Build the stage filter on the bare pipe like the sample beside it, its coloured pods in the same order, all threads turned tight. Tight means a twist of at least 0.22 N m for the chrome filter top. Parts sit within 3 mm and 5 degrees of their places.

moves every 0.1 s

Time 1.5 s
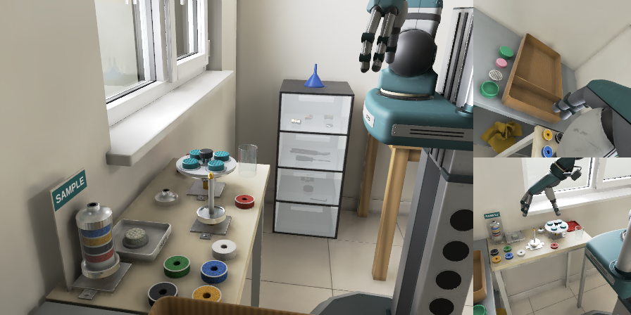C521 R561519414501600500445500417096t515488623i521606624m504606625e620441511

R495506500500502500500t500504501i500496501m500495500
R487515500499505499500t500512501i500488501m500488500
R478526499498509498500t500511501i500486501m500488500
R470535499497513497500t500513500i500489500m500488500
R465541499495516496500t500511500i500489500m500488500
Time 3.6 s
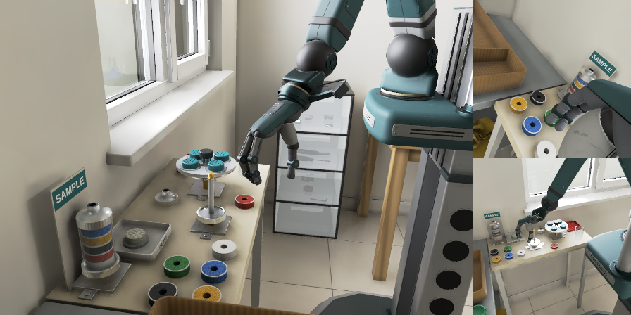C521 R517571411508597476407499464055t515512624i521582626m504583625e578450470

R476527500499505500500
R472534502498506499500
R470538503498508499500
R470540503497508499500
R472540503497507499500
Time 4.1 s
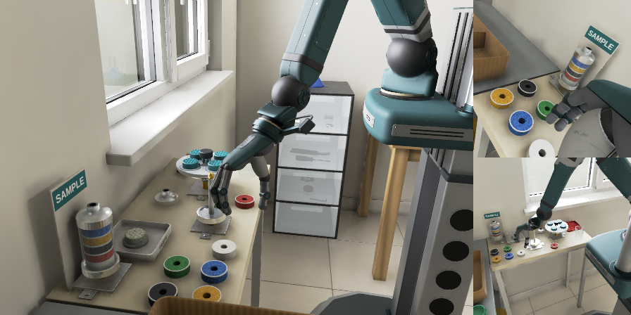C521 R503589411507596472403500475055t515512624i521582626m504583625e562463462

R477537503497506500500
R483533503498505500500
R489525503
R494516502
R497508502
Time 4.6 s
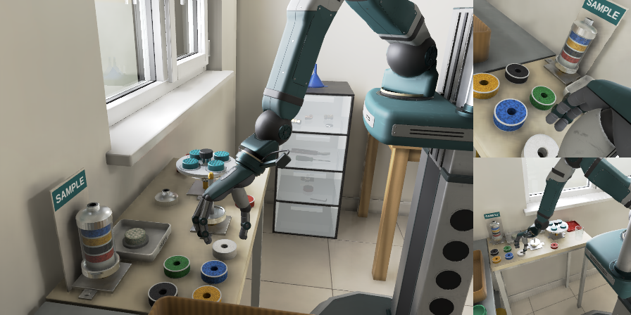C521 R495604412506595469402500482055t515512624i521582626m504583625e552476458

hold
hold
hold
R505496496500499500500
R509492491500498498500
R510488489502499494500
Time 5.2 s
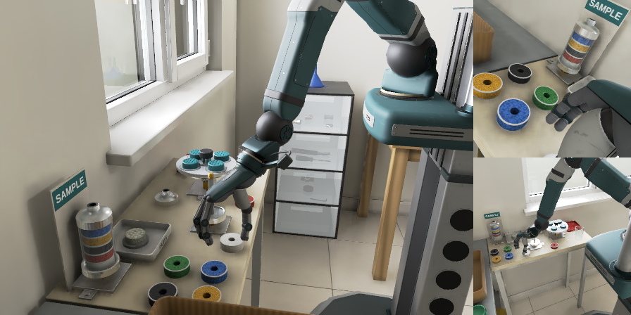C521 R496603410507595469402501481055t515512624i521582626m504583625e553475457

R507485492504501491500
R498487503502503494500
R492493514500503499500
R495504521498502505500
R503513522497501508500
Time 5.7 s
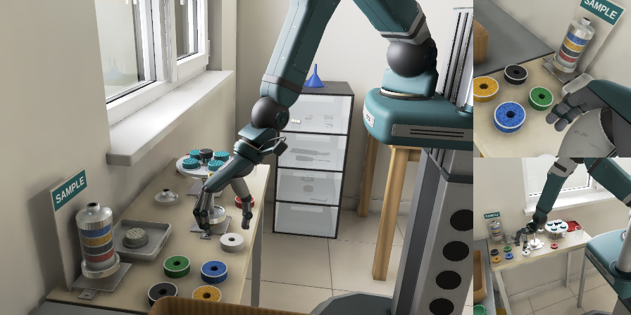C521 R496599413511595471401506484055t515512624i521582626m504583625e554472460

R507516517498500506500
R507513511499500503500
R504507505
R502503502
hold
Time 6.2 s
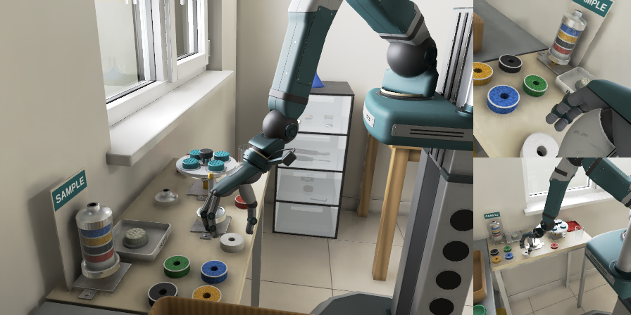C521 R499605418505595469401500484055t515512624i521582626m504583625e552474460

hold
R500508500
R501515501t500505500i500496500m500495500
R500514501
R500508500t500505500i500495500m500495500
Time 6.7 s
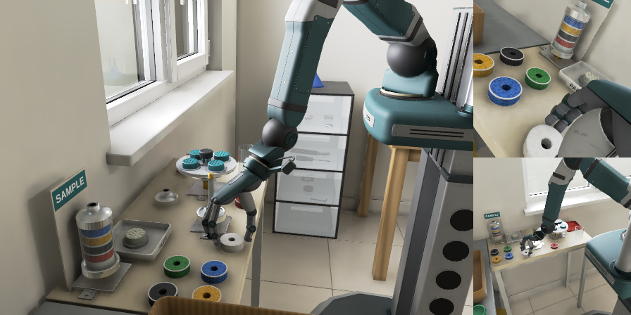C521 R499609418505595469401500484048t515516624i521579626m504578625e550478459

R500502500t500504500i500495500m500495500
Rt500504500i500494500m500495500
Rt500499500i500494500m500498500
Rt500503499i500498499
Rt500509499i500496499m500498499
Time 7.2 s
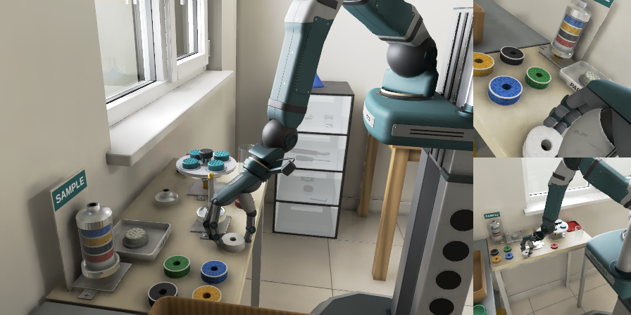C521 R499610418505595469401500484044t515516624i521574626m504575626e550478459

Rt501515498i500494499m500496499
Ri500492499
Rt501514498i499491498m500494499
R500499500
R501492499
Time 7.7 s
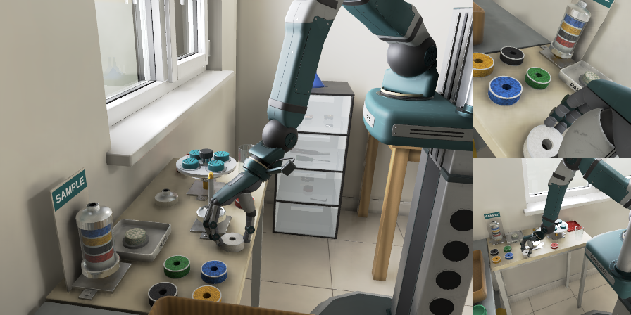C521 R499609418505595469401500484041t516518624i521574625m504575625e550478459

R501482498
R501466498
R501455500500500501500
R498447505499501502500
R494446512499503502500
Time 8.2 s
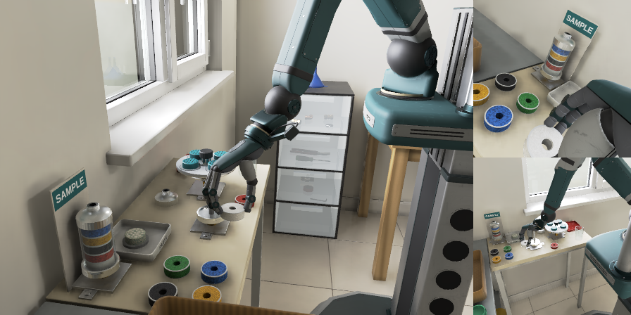C521 R498589419503595467401498485041t516518624i521574625m504575625e558465464

R488450522500505500500
R484458530501507499500
R481473536501509498500
R480488539501509498500
R482499532501508499500
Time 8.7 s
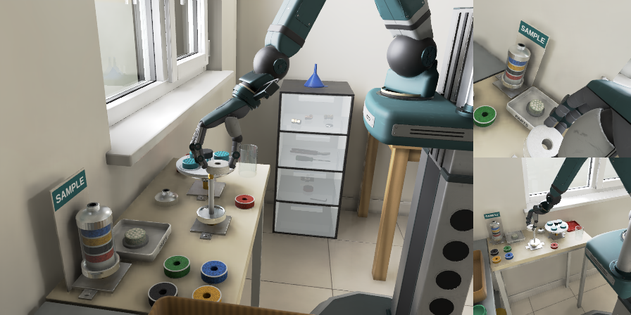C521 R490574436500595468400500499041t516518624i521574625m504575625e566454476

R488503522500505500500
R494503512
hold
R499500502500500500500
hold
R500501500
